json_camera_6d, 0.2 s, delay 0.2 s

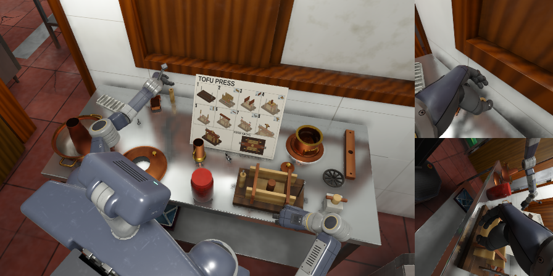R 288 307 1104, 7 23 97, -97 -19 12, 21, tips 15 29 124, 24 65 126, 7 65 125, -10 41 65, -21 39 59. L -196 -291 1527, 55 3 83, 68 57 -47, 36, tips 15 -21 125, 24 -72 125, 6 -72 125, -10 -40 66, -22 -39 60. Base. Camera 1179, -2 -61 -79
{"right": {"position": [0.288, 0.307, 1.104], "rotation": [-0.214, 0.955, -0.208, -0.974, -0.192, 0.120], "gripper": 0.021, "thumb": [0.015, 0.029, 0.124], "index": [0.024, 0.065, 0.126], "middle": [0.007, 0.065, 0.125], "ring": [-0.010, 0.041, 0.065], "little": [-0.021, 0.039, 0.059]}, "left": {"position": [-0.196, -0.291, 1.527], "rotation": [0.487, -0.821, -0.298, 0.675, 0.571, -0.468], "gripper": 0.036, "thumb": [0.015, -0.021, 0.125], "index": [0.024, -0.072, 0.125], "middle": [0.006, -0.072, 0.125], "ring": [-0.010, -0.040, 0.066], "little": [-0.022, -0.039, 0.060]}, "base": [0.000, 0.000, 0.000]}

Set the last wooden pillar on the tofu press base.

{"right": {"position": [0.288, 0.307, 1.103], "rotation": [-0.214, 0.955, -0.208, -0.974, -0.192, 0.119], "gripper": 0.021, "thumb": [0.015, 0.029, 0.124], "index": [0.024, 0.065, 0.126], "middle": [0.007, 0.064, 0.125], "ring": [-0.010, 0.041, 0.065], "little": [-0.021, 0.039, 0.059]}, "left": {"position": [-0.199, -0.268, 1.564], "rotation": [0.480, -0.826, -0.295, 0.691, 0.563, -0.453], "gripper": 0.036, "thumb": [0.015, -0.021, 0.125], "index": [0.024, -0.072, 0.125], "middle": [0.006, -0.072, 0.125], "ring": [-0.010, -0.040, 0.066], "little": [-0.021, -0.039, 0.060]}, "base": [0.000, 0.000, 0.000]}
